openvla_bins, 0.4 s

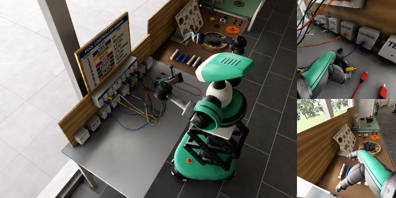R 291 -474 1739, -60 15 79, 52 -68 52, 96, tips 15 -12 123, 21 106 124, 4 106 125, -13 107 122, -28 104 102. L 76 -133 1793, -28 0 96, 90 -35 26, 5, tips 16 -32 123, 16 -60 124, 6 -44 72, -10 -40 64, -21 -39 58. Base. Camera 1353, 0 -61 -79

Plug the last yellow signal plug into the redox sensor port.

128 128 128 128 128 128 255 128 128 128 128 128 128 128 128 128 128 128 128 128 128 128 126 128 126 128 128 128 0 127 130 130 128 126 129 128 128 126 128 128 127 128 128 126 128 128 128
